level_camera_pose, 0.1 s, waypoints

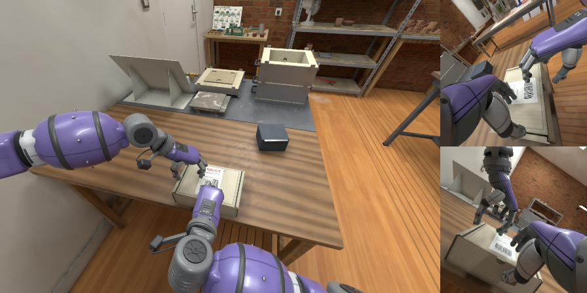R -35 478 250, 4 88 47, 24 -47 85, 52, tips 15 12 124, 24 82 126, 6 77 125, -10 40 66. L -102 464 330, -6 100 -2, -96 -7 -28, 57, tips 15 -11 124, 24 -84 126, 6 -81 125, -10 -40 66. Base. Head 14 45. Camera 1307, 0 71 71, 100 0 0
R491620313504588547524453585052t500500500i500500500m500500500r500500500 L475616333494600498404493472057t500500500i500500500m500500500r500500500 B500500500 E500500

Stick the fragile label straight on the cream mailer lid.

R505607310503589545516456588095t500477499i499519500m500528500r500501499 L460607334493600498404493472096t500523499i500482500m500474500r500500499 E496500
